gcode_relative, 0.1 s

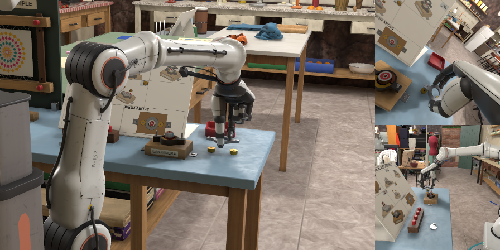R 650 -25 850, -1 0 -100, 96 29 -1, 46, tips 21 32 177, 34 100 178, 9 100 178, -14 60 80, -31 59 73. Base. Camera -699 -724 1334, 82 50 -29, 53 -85 3

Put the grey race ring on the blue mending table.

G91 G1 X0.0 Y0.0 Z0.0 A0.0 B0.0 C0.0 S31.6
